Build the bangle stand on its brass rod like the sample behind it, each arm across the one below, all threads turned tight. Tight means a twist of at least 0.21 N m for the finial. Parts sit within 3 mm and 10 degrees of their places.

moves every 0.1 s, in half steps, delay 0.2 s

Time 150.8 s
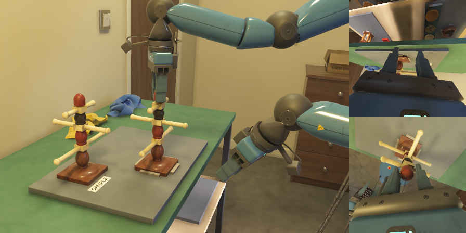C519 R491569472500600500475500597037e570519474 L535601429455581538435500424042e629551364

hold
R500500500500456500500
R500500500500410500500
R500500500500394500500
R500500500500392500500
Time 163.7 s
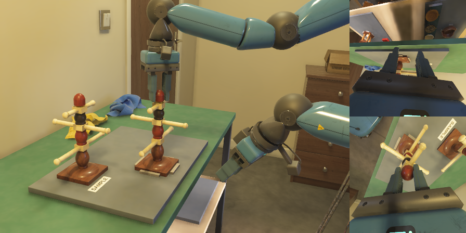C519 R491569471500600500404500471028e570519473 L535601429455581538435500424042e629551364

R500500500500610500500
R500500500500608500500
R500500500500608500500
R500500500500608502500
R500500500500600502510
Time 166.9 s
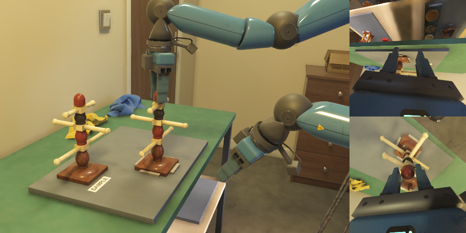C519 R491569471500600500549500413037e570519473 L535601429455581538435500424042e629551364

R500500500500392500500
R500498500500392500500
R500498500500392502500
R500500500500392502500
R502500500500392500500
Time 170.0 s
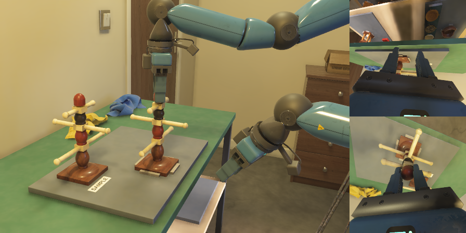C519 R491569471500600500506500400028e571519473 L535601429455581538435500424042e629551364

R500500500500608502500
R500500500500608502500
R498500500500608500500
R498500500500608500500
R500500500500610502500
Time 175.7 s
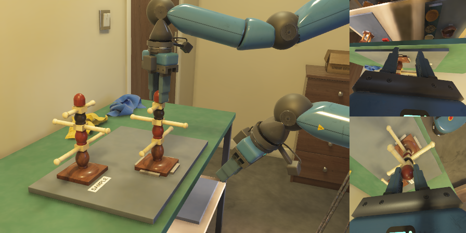C519 R491569471500600500564500423028e570519473 L535601429455581538435500424042e629551364

R500500500500602500500
R500500500500602500500
R500500500500602500500
R500500500500602500500
R500500500500602500500
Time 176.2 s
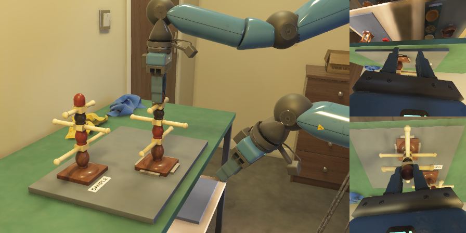C519 R491569471500600500473500404028e570519473 L535601429455581538435500424042e629551364

R500500500500600500500
R500500500500602500500
R500500500500602500500
R500500500500602500500
R500500500500602500500
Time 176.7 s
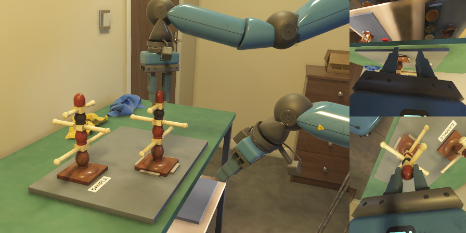C519 R491569471500600500405500468028e570519473 L535601429455581538435500424042e629551364

R500500500500602500500
R500500498500602500500
R500500498500602500500
R500500500500596500500
R498500500500560500500
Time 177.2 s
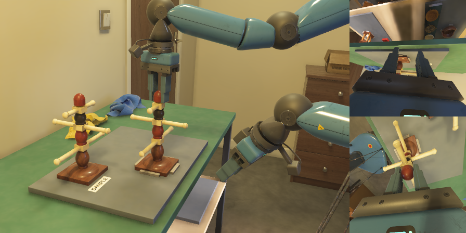C519 R491569471500600500419500559028e570519473 L535601429455581538435500424042e629551364

R500500500500524500500
R500500500
hold
R500500500500504500500
R500500500500516500500
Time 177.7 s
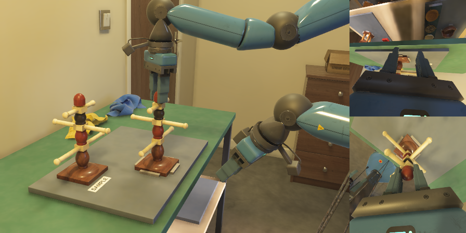C519 R491569471500600500446500584029e571519473 L535601429455581538435500424042e629551364

R500500500500528500500
R500500500500522500500
hold
hold
R500500500500500500519
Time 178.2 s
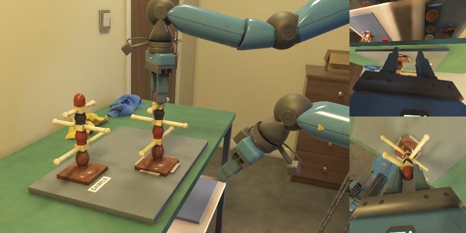C519 R491569471500600500458500591029e570519473 L535601429455581538435500424042e629551364

hold
hold
hold
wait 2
R502496500
R502482500
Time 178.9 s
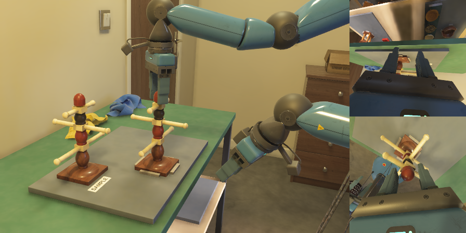C519 R491570471500600500458500591048e570519473 L535601429455581538435500424042e629551364

R500464500500500500508
R500438500
R500422500
R500432500
R500454500
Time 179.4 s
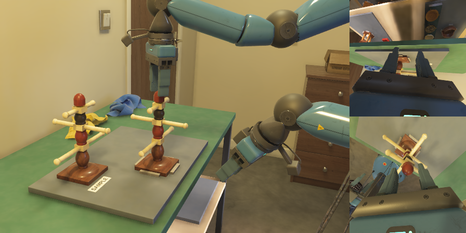C519 R491562471500600500458500591048e570517473 L535601429455581538435500424042e629551364

R500476500
hold
hold
hold
hold
R500498500
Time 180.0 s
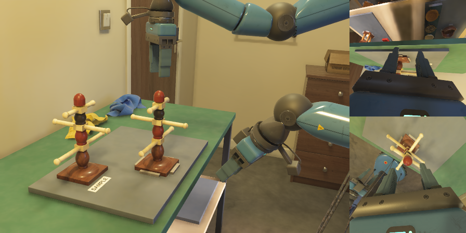C519 R491551471500600500458500591056e568513473 L535601429455581538435500424042e629551364

hold
hold
hold
hold
hold
hold
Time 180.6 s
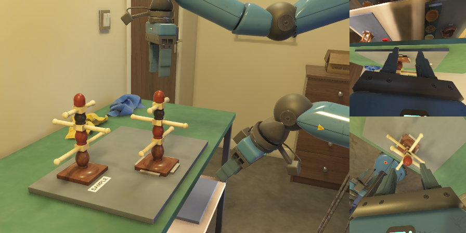C519 R491551471500600500458500591056e568513473 L535601429455581538435500424042e629551364

hold
hold
hold
hold
hold
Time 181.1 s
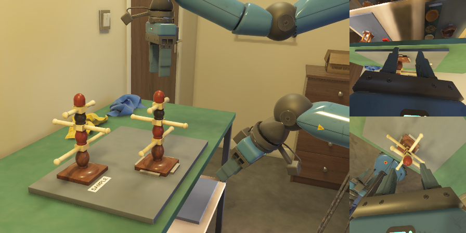C519 R491551471500600500458500591056e568513473 L535601429455581538435500424042e629551364

done
